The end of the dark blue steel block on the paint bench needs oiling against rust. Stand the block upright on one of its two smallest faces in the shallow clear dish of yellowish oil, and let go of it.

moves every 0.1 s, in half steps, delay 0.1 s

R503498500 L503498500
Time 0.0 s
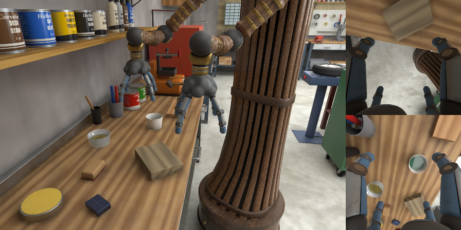C523 R459594539500600500571500430196t500390679i609500679m500609679r391500679e491529638 L527593452500600500429500570195t500610679i610500679m500390679r390500679e576530545

R502496489500498500500t500506500i494500500m500494500r506500500 L510498500
R497490470501494502500t500512500i489500500m500489500r511500500 L518498497
R493484448500490503500t500511500i489500500m500489500r511500500 L530500493
R490480427498488504500t500508500i489500500m500489500r511500500 L540500490
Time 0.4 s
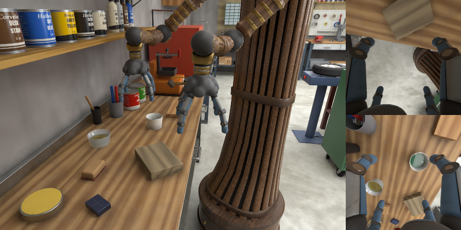C523 R458593534500600500574500432181t500400679i600500679m500600679r400500679e489528635 L530593452500600500429500570195t500610679i610500679m500390679r390500679e576531545

R492480423499488506500t500505500i489500500m500489500r511500500 L541500492
R495480436500488507500t500505500i489500500m500489500r511500500 L535498494
R495480446498490507500t500506500i489500500m500489500r511500500 L531498494
R494482449498490507500t500507500i489500500m500489500r511500500 L529498496
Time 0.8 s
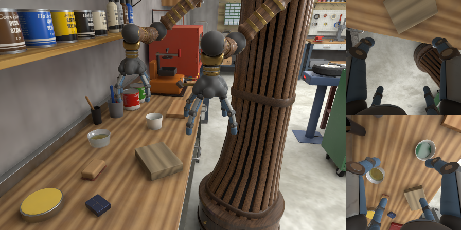C523 R455589519496600500579503439160t500408679i587500679m500587679r413500679e482524622 L537593450500600500429500570195t500610679i610500679m500390679r390500679e579534545

R494482449499490508500t500508500i489500500m500489500r511500500 L529498496
R496482448497490510500t500508500i496500500m500496500r504500500 L529500496
R498482447496490508500t500509500i496500500m500496500r504500500 L528500494
R496482448497490510500t500509500i497500500m500497500r503500500 L530498493
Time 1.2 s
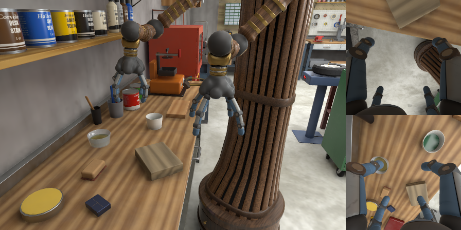C523 R453586507491600498584507446139t500418679i577500679m500577679r423500679e478520612 L543593449500600500429500570195t500610679i610500679m500390679r390500679e582536545

R496482448496490511500t500501500i493500500m500493500r507500500 L531500494
R497480450496490511500t500510499i477500497m500477497r523500497 L529500496
R497480450496492511500t500502500i500500499m500500499r500500499 L529498496
R497480450496492511500t500501500i507500500m500507500r493500500e487476460 L531498494
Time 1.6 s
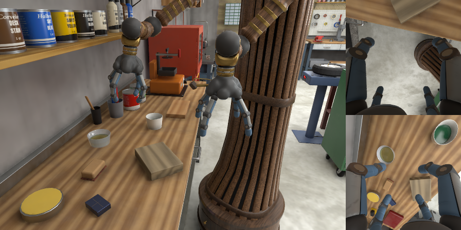C523 R451582495484599496587512452115t500428679i562500678m500562678r438500678e475516603 L549593447500600500429500570195t500610679i610500679m500390679r390500679e584538545

R496476435495488514500t500498500 L537500492
R492468413492482519500 L547500490
R494466399490480523500 L552500489
R493464398488480524500 L550498490
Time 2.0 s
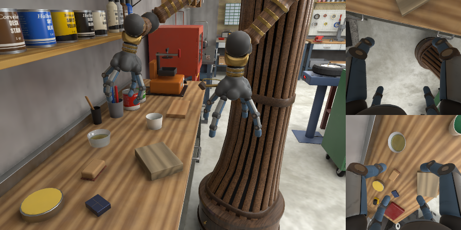C523 R448577478473596489590521461128t500426679i573500679m500573679r427500679e473511592 L557593445500600500429500570195t500610679i610500679m500390679r390500679e587540544

R496464398488480524500 L541498492e501502494
R494462402487480522500 L535498494e489494496
R493466405486480521500 L525500496e483488498
R491466404486482521500 L518500497e482486499
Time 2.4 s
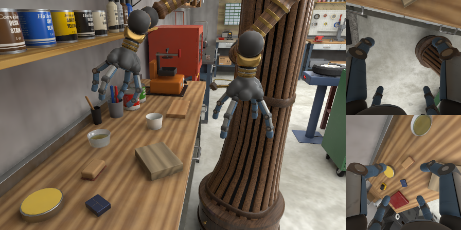C523 R446569455460589476590533473128t500426679i573500679m500573679r427500679e473504578 L566593443500600500429500570195t500610679i610500679m500390679r390500679e588541544

R492466403484480519500 L510498500e485490496
R492466403485480516500 Le492496496
R493470405486480515500
R492468403488480514500
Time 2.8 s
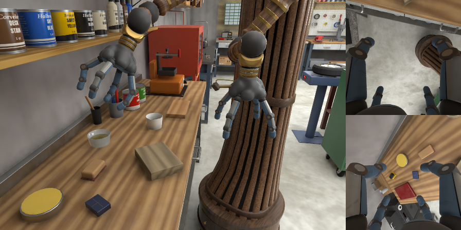C523 R443562432454580462589543482128t500426679i573500679m500573679r426500679e475499565 L567593443500600500429500570195t500610679i610500679m500390679r390500679e586539545

R489468403490480510500
R489470403490480507500
R489474408492482506500
R487476417495488504500
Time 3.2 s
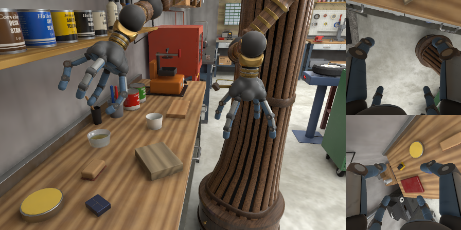C523 R440555410456574450588548493128t500426679i574500679m500573679r426500679e480493551 L567593443500600500429500570195t500610679i610500679m500390679r390500679e586539545

R488478431497492502500
R494482445
R494486462
R498490477
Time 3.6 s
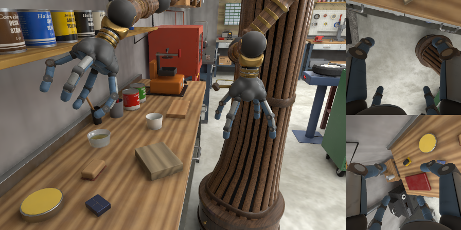C523 R437551394457573447587548497128t500426679i574500679m500573679r426500679e489485535 L567593443500600500429500570195t500610679i610500679m500390679r390500679e586539545

R497494490
hold
hold
hold
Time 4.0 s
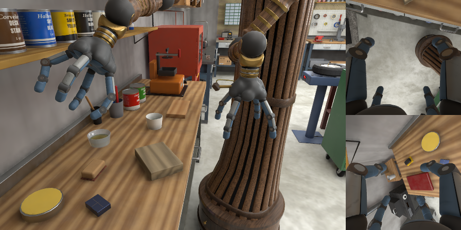C523 R436551391457573447587549496128t500426679i574500679m500573679r426500679e494483530 L567593443500600500429500570195t500610679i610500679m500390679r390500679e586539545

hold
hold
R505496504
R508494507 L504498502
R509494508
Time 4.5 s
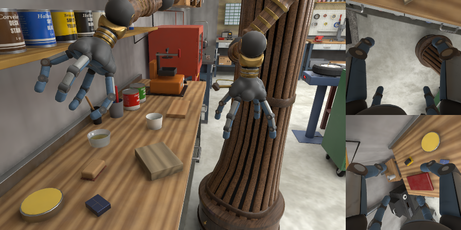C523 R436551392457573447587549496128t500426679i574500679m500573679r426500679e493483530 L567593443500600500429500570195t500610679i610500679m500390679r390500679e586539545

L504498502
hold
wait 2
R504500502 L501502502
R502504503e512498486 L501506502e495506494
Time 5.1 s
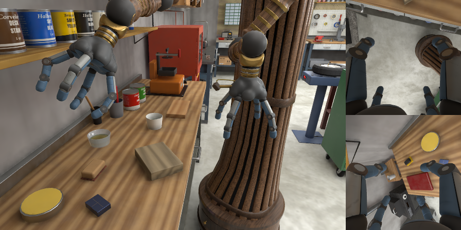C523 R437550392457573447587549496128t500426679i574500679m500573679r426500679e492484531 L568593443500600500429500570195t500610679i610500679m500390679r390500679e586539545

R504512505e510506487 L504514502e495514494
R504520505e510520487 L504522502e495524494
R504530505e513530488 L501530502e495530494
R502536503e515536486 L501536502e497536492
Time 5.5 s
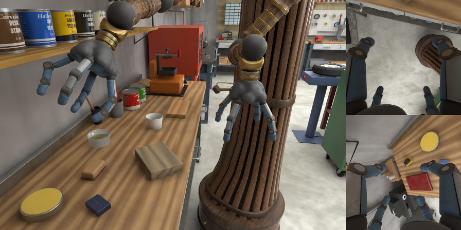C523 R437554392457573447587549496128t500426679i574500679m500573679r426500679e492486531 L568597443500600500429500570195t500610679i610500679m500390679r390500679e586542545

R504542502e516538485 L501542502e498538494
R505546504e516540485 L501548502e498540494
R505542504e515540486 L501544502e498540494
R504536505e513538488 L503538500e495538494
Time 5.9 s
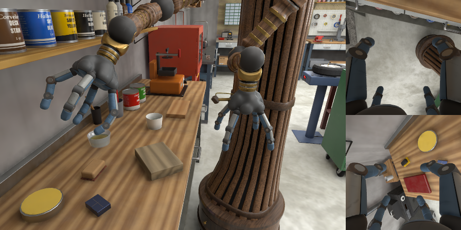C523 R437564392457573447587549496128t500426679i574500679m500573679r426500679e493495530 L567607443500600500429500570195t500610679i610500679m500390679r390500679e587551545

R504534505e513536488 L503536500e495536494
R504532505e513534488 L502534503e495536494
R504532502e513534488 L502532503e495536494
R504534502e513536488 L503536500e495538494
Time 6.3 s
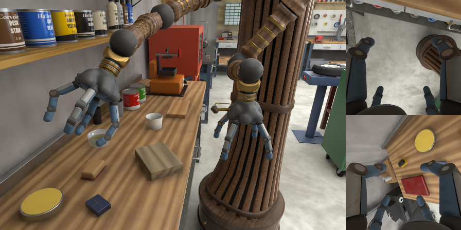C523 R437573392457573447587549496128t500426679i574500679m500573679r426500679e493504530 L568615443500600500429500570195t500610679i610500679m500390679r390500679e587560545

R504534505e512538489 L503536500e497538492
R504534505e512536489 L501536502e497536492
R502534503e513534488 L501534502e495536494
R504536502e515538486 L501538502e495538494
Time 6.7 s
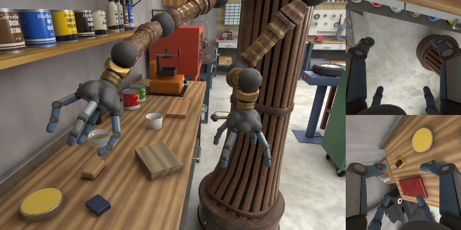C523 R437581392457573447587549496128t500426679i574500679m500573679r426500679e493512530 L568624443500600500429500570195t500610679i610500679m500390679r390500679e587568545

R505536504e513538488 L501538502e497538492
R504536505e512536489 L503538500e498538494
R502534503e512536489 L503536500e496536495
R502534503e512536489 L501536502e495536494
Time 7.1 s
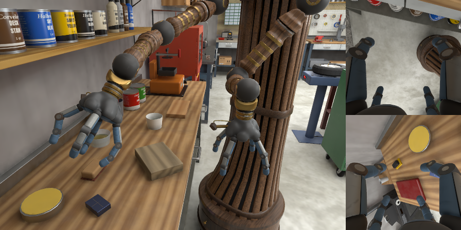C523 R437590392457573447587549496128t500426679i574500679m500573679r426500679e493521530 L568632443500600500429500570195t500610679i610500679m500390679r390500679e587577545

R505534504e512536489 L501534502e495538494
R504536505e512538489 L502538503e498538494
R502532503e512536489 L504534502e496536495
R502532503e512534489 L503534500e495536494
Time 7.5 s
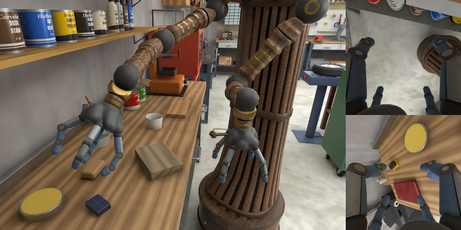C523 R437598392457573447587549496128t500426679i574500679m500573679r426500679e493529530 L568641443500600500429500570195t500610679i610500679m500390679r390500679e587585545

R504536502e513536488 L501538502e497538492
R504538505e512538489 L501540502e498540494
R504536505e512538489 L501538502e496538495
R502534503e512536489 L501534502e495536494
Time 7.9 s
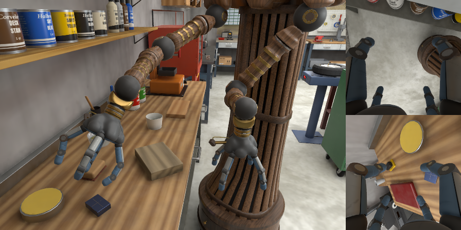C523 R437607392457573447587549496128t500426679i574500679m500573679r426500679e493538530 L568650443500600500429500570195t500610679i610500679m500390679r390500679e587594545

R504534502e512536489 L501536502e495538494
R502534503e510538490 L503536500e495540494
R502536503e510540490 L503538500e497540492
R502538503e512540489 L501540502e498540494
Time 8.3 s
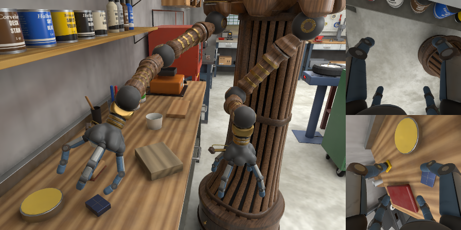C523 R437615392457573447587549496128t500426679i574500679m500573679r426500679e493546530 L568658443500600500429500570195t500610679i610500679m500390679r390500679e587603545

R505536504e510538490 L501538502e496538495
R505528504e508536491 L501530502e495536494
R502518503e507530492 L501520502e494532492
R502512503e508518491 L503512500e495520494
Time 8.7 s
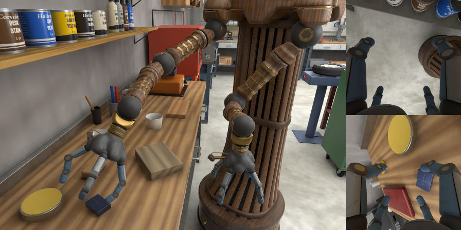C523 R437623392457573447587549496128t500426679i574500679m500573679r426500679e493555530 L568666443500600500429500570195t500610679i610500679m500390679r390500679e586611545

R502504503 L503506500
L501502502
hold
hold
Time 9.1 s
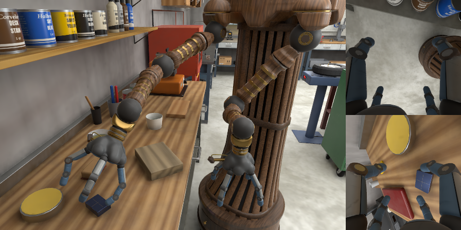C523 R437625392457573447587549496128t500426679i574500679m500573679r426500679e492557531 L568668443500600500429500570195t500610679i610500679m500390679r390500679e586614545

R503504498500502500500
R502508493
R504514492497502500500
R502518496497502502500
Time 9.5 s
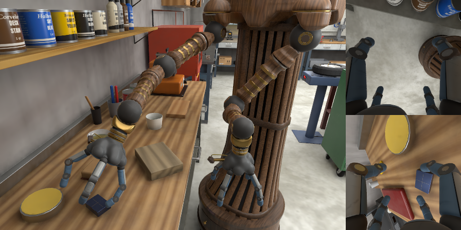C523 R437626391457573447587549496128t500426679i574500679m500573679r426500679e495557528 L568668443500600500429500570195t500610679i610500679m500390679r390500679e586614545

R504520502497502502500
R504518505497502502500
R504514505
R502508503
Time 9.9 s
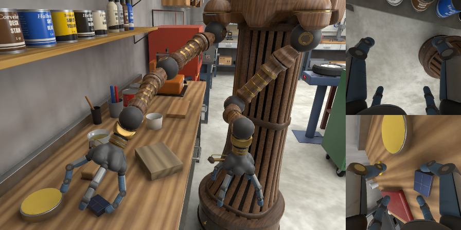C523 R437631390455571446587549493128t500426679i574500679m500573679r426500679e498559527 L568668443500600500429500570195t500610679i610500679m500390679r390500679e586614545

R502504503
hold
R504498505
hold
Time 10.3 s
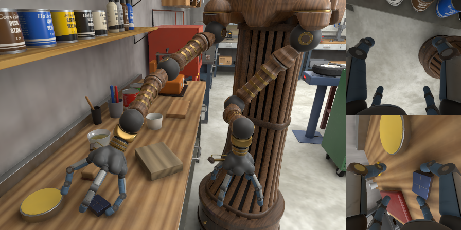C523 R437633390455571446587550493128t500426679i574500679m500573679r426500679e499560526 L568668443500600500429500570195t500610679i610500679m500390679r390500679e586614545

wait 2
R506500505t500503500i497500500m500497500r503500500
R508502507t500508500i491500500m500491500r509500500
R506502508t500512500i488500500m500488500r512500500
R506502508t500512500i488500500m500488500r512500500
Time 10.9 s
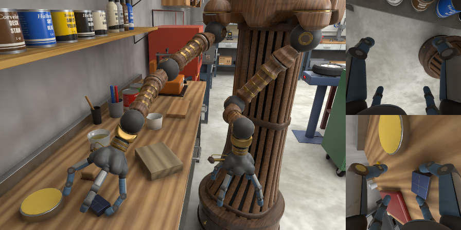C523 R437634391455571446586550493112t500434679i566500679m500566679r434500679e498561527 L568668443500600500429500570195t500610679i610500679m500390679r390500679e586614545

R507502510t500512500i488500500m500488500r512500500
R506502508t500512500i501500500m500488500r512500500
R506502508t500512500m501501500r512500500
R508502507t500501499i495502499m502497499r502500499
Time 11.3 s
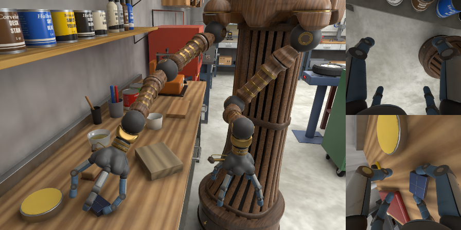C523 R438635391455571446587550493090t500448679i562498679m498557679r447500679e497562528 L568668443500600500429500570195t500610679i610500679m500390679r390500679e586614545

R506502508t500504498i482502497m502487497r509500497
R506502508t500512495i471502493m501474493r519500493
R508502507t500518493i465502489m502467489r526500490
R506498505
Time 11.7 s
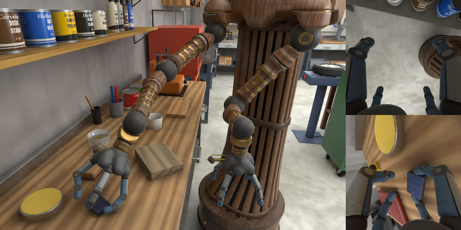C523 R439636393455571446587550493074t500459675i554494678m494552678r462500674e496563530 L567668443500600500429500570195t500610679i610500679m500390679r390500679e586614545

Rt500505498r508500497
Ri476510491r501500500
Rt500499501i478511492m511478492r498500502
Rt500498501i480511493m512480493r496500502
Rt500496501i482511494m512483494r495500502
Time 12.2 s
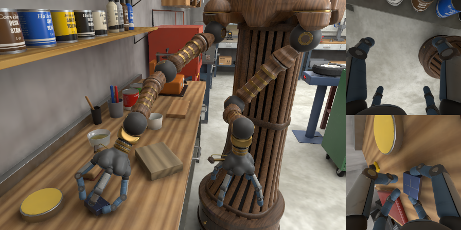C523 R439636393455571446586550493060t500467672i548489676m488547676r474500669e496563531 L568668443500600500429500570195t500610679i610500679m500390679r390500679e586614545

R504486505t500496502i483511495m512484495r495500502
R505476506t500498501r497500501
R504466509t500503499i478511492m511478492r503500499
R504458515t500504498i476511492m511477492r505500498
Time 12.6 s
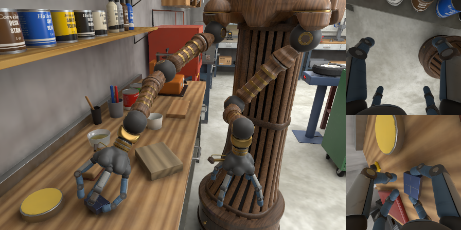C523 R439634393455571446586550493065t500463674i549489677m489548677r469500672e493563533 L568668443500600500429500570195t500610679i610500679m500390679r390500679e586614545

R502452533500506500500r505500498
R503454550500512500500t500501500i477511492r502500499
R503462570500522500500t500499501i479511493m511479493r499500501
R504472585500530500500t500498501i480511493m511481493r497500501e464504545
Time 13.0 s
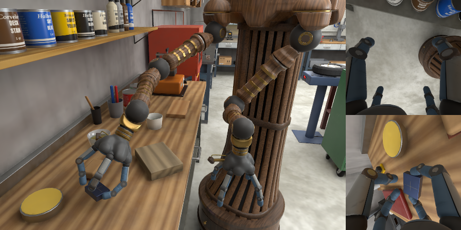C523 R439625399452570448586550489061t500467672i548489677m489547677r474500670e486562540 L568668443500600500429500570195t500610679i610500679m500390679r390500679e586614545

R506480591502532499500t500497501i482511494m511483494r495500502
R504484592502534499500t500497501i484511495m511484495r495500502
R504490592503534500500i483511495
R504494592503534500500t500502499i479511493m511479493r502500499
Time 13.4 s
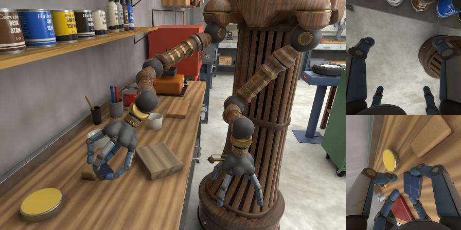C523 R439621419441570460581550468065t500464673i549489677m489548677r470500672e478565552 L567668443500600500429500570195t500610679i610500679m500390679r390500679e586614545

R504496595502536499500t500504498i477510491m511477491r506500497
R504496595502536499500i476510491
R505500594503534500500r503500499
R505502594503534500500i477511492m511478492e495516524
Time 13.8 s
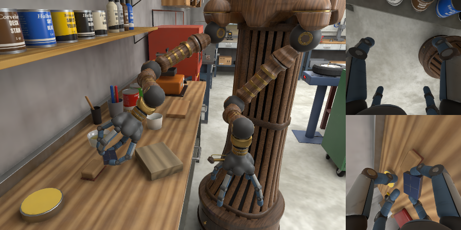C523 R439620441433571476570549449061t500467672i548489676m489547676r473500670e475570561 L567668443500600500429500570195t500610679i610500679m500390679r390500679e586614545

R507506592503536500500t500499501i478511493m511479493r499500501e497516522
R507508592503536500500i479511493m511480493r498500501
R506512591502536499500t500498501i480511493r497500501
R505516589502534499500i481511494m511482494r497500501
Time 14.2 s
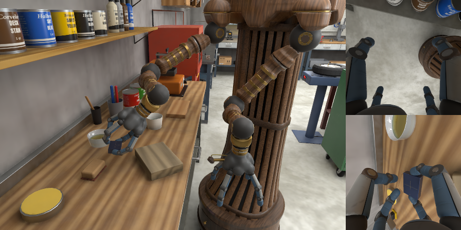C523 R440622462429570494555550433062t500466673i548489676m489547676r473500670e474575569 L567668443500600500429500570195t500610679i610500679m500390679r390500679e586614545

R506526581503530500500t500498500i482511494r497500501
R508532567503524500500t500499500i481511494r499500500
R506536545503514500500t500501500i478511493m511479493r502500499
R505538526502506499500t500503499i477511492m511478492r504500498
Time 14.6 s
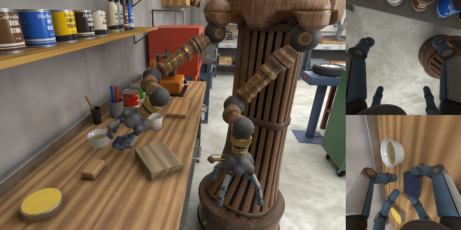C523 R440627480430571510539550423064t500464673i549489676m489547676r470500671e475582576 L567668443500600500429500570195t500610679i610500679m500390679r390500679e586614545

R504532512m511477492
R504522505i477511492m511478492
R504512502t500500501i478511493m511479493r500500501
R506504501t500499501i479511493m511480493r498500501
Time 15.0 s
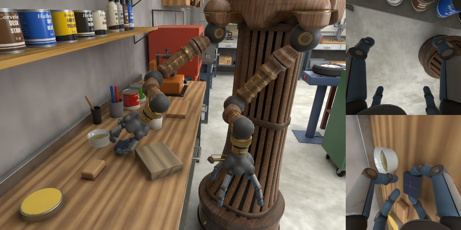C523 R440635484430571512537550422061t500467672i548489676m489547676r474500669e477586579 L567668443500600500429500570195t500610679i610500679m500390679r390500679e586614545

Rt500498501i480511494m511481494r497500502
R504496499t500497501i482511495m511483495r496500502
Rt500497501i483511495m511484495r496500502
Ri484511495m511485495r497500501
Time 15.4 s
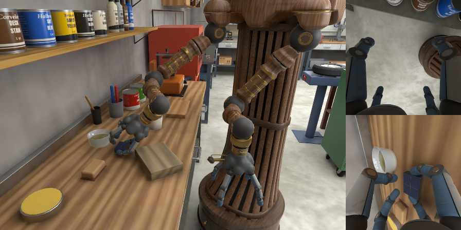C523 R441636484430571512537550422063t500465673i549489677m489547676r471500671e477587579 L567668443500600500429500570195t500610679i610500679m500390679r390500679e586614545

Ri482511494m511483495r499500500
Rt500503499i478510493m511479493r504500498
R503498500t500504498i476510491m511477492r506500497
R503500500
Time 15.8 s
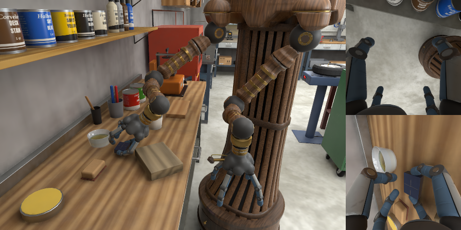C523 R441637484430571512537550422065t500464674i549490677m489548677r469500672e477587579 L567668443500600500429500570195t500610679i610500679m500390679r390500679e586614545

R504500499t500500499i478510493m511479493r501500500
R506498501t500498501i480511494m511480494r497500502
R504498502i481511494m511481494
Ri479511493m511480493r498500501
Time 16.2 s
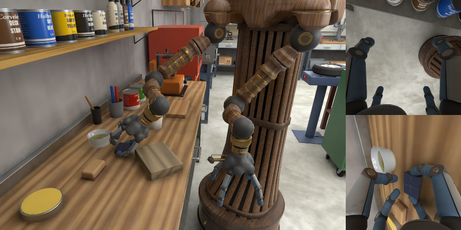C523 R441637484430571512537550422062t500466672i549489677m489547677r473500671e477587579 L567668443500600500429500570195t500610679i610500679m500390679r390500679e586614545

Ri480511493
Rm511481494
R503494500t500499500i481508494m508482494r498500500
R500490500t500489503i492507498m508493498r487500504
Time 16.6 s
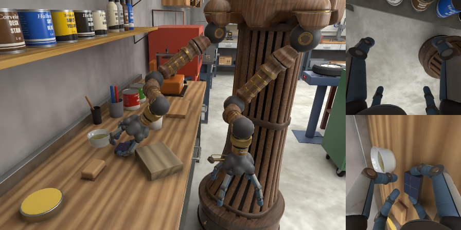C523 R441638484430571512537550422063t500465673i549489677m489547677r471500671e477587579 L567668443500600500429500570195t500610679i610500679m500390679r390500679e586614545

R496484501t500473505i510507501m508512501r469500507
R496482501t500468505i521507502m508522502r462500506
R497484502t500477502i521508501m508521501e492486496
R497486502i515506501m505515501r485500501
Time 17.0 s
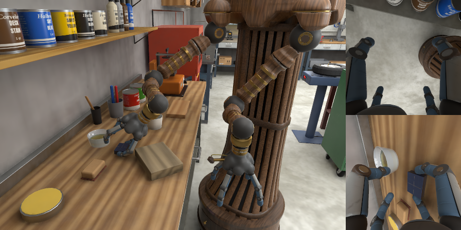C523 R439635484430571512537550422109t500435679i563496679m496563678r438500679e476586579 L567668443500600500429500570195t500610679i610500679m500390679r390500679e586614545

R494488502t500497500
R494490502m502504500r498500500
R496486501i503501500
R498480501500500497500i499500500m500499500
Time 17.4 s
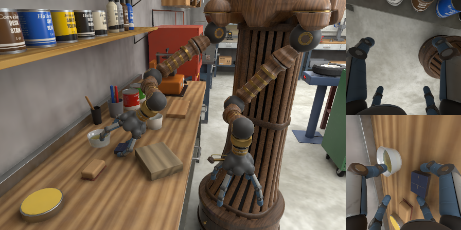C523 R437633484431571512538550422125t500429679i573501679m501573679r429500679e475584579 L567668443500600500429500570195t500610679i610500679m500390679r390500679e586614545

R500474503501500492500m499498500
R499474508500502480500i498499500
R501478512498502471500i498499500
R504482515499502468500m500499500
